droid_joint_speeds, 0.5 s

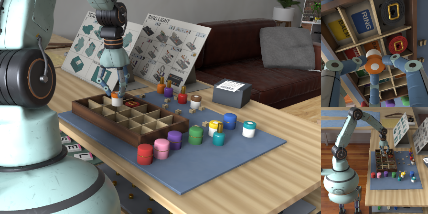R joints 59 23 109 7 40 69, 206 -415 100, -5 -7 -100, -67 -73 9, 33, tips 0 -24 146, 22 12 146, -21 13 146. Torso joints 188. Base. Camera -789 271 518, 70 -62 -36, -64 -76 6

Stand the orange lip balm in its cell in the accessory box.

[0.01, 0.04, 0.00, 0.06, -0.02, -0.05, 0.87, 0.000, 0.000, 0.000, 0.000, 0.000, 0.000, 0.000, 0.000, 0.000, 0.000, 0.000, 0.000, 0.000]
